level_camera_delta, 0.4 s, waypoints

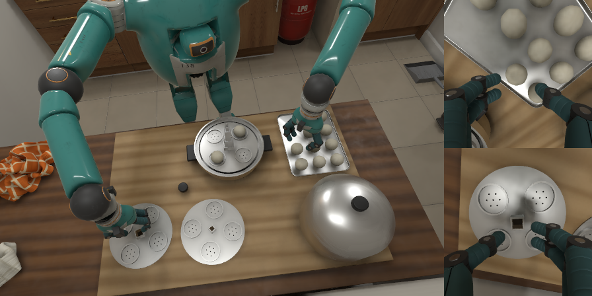R -297 723 169, 0 100 0, 92 0 40, 35, tips 0 -26 145, 12 26 147, -12 25 146. L 198 723 434, 0 100 -1, 72 -1 -70, 46, tips 0 32 146, 12 -31 147, -12 -31 147. Base. Camera 805, -6 86 50, 100 7 0

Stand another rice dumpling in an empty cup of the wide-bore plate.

R500500500500500500499t500500500i500500500m500500500 L498523501501500499499t500499500i500500500m500500500
